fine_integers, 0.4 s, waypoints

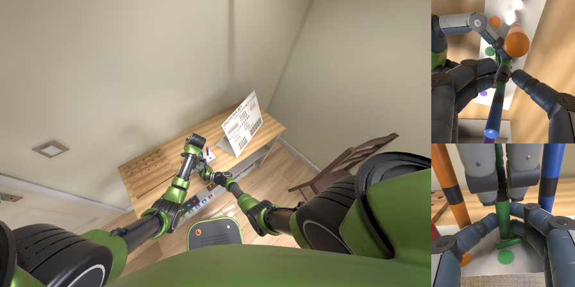R 542 48 64, 88 46 -11, 46 -89 0, 7, tips 0 -12 144, 12 13 146, -12 13 147. L 547 50 110, -9 -6 -99, 82 56 -10, 19, tips 0 19 145, 12 -18 146, -12 -18 146. Base. Camera 103 -11 939, 53 -8 -84, -15 -99 0
54236,4849,6446,-20676,-5079,-18532,742,0,-1197,14352,1151,1255,14621,-1152,1257,14669,54698,5030,10955,-14402,-27303,1385,1933,0,1878,14468,1152,-1757,14642,-1151,-1772,14613,0,0,0

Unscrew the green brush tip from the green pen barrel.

54211,4843,6453,-20682,-5082,-18527,0,0,803,13452,1151,-861,13548,-1151,-1043,13469,54965,4935,10998,-23004,-20149,874,652,0,1151,14549,1151,-961,14650,-1151,-1089,14625,-7,-16,-4
